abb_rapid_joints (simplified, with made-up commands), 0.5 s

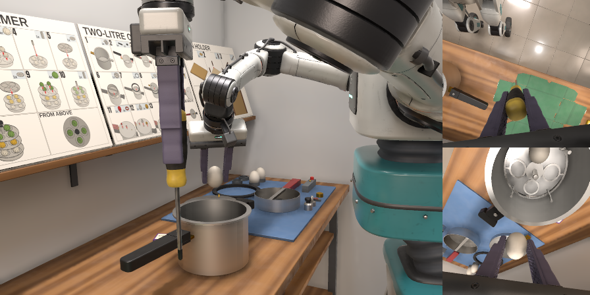R joints 106 12 -108 97 88 -102 149, 464 -130 180, 21 -50 -84, 92 39 -1, 42. L joints 118 66 -88 108 -70 112 -119, 382 330 327, 0 0 -100, -26 97 0, 29. Torso joints 374. Base. Camera 194 789 412, 26 -95 -16, -97 -26 -3
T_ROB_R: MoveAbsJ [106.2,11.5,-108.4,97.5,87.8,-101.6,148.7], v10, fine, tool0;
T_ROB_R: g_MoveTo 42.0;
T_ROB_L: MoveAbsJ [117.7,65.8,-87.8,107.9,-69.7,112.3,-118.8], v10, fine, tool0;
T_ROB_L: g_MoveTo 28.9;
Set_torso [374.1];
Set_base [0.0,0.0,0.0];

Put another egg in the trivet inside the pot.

T_ROB_R: MoveAbsJ [106.4,-0.5,-110.4,86.2,93.0,-99.4,151.0], v150, fine, tool0;
T_ROB_R: g_MoveTo 40.2;
T_ROB_L: MoveAbsJ [117.8,65.8,-87.8,107.8,-69.6,112.3,-118.9], v10, fine, tool0;
T_ROB_L: g_MoveTo 0.2;
